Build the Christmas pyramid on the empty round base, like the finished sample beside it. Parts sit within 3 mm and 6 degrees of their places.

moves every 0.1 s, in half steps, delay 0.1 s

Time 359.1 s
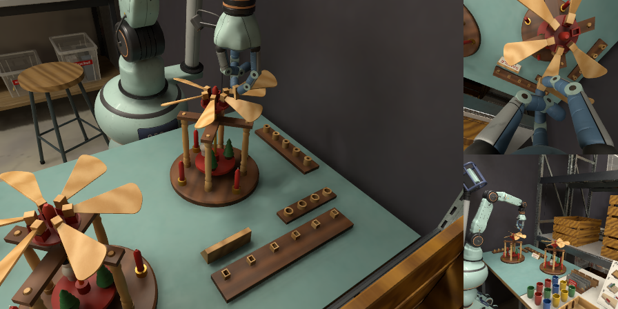C538 R504575411502600503579496561019t500528603i512505647m489505647e452499475

R453466589500408496500
R460484574500426498500
R469504556500442498500
R482528533500464498500
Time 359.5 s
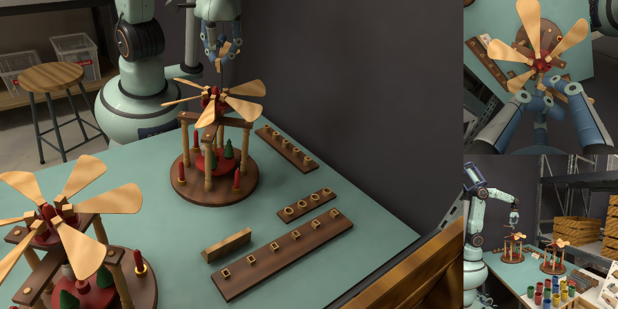C538 R495570429503600504529496596019t500528603i512505647m489505647e439493491

R493546516500484500500
R498552504502494502500
R500546500
R502534500
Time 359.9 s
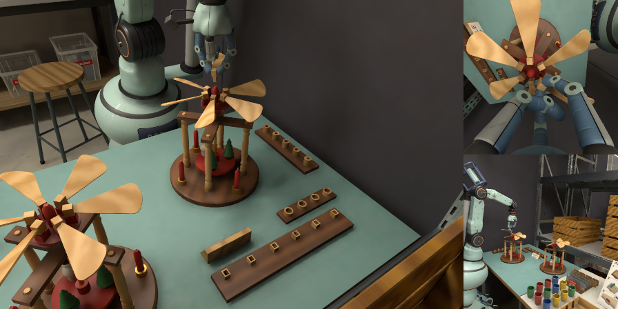C538 R493579432502600504517495598019t500528603i511505647m489505647e437493494

R504524502
R504512502
R504506500
hold
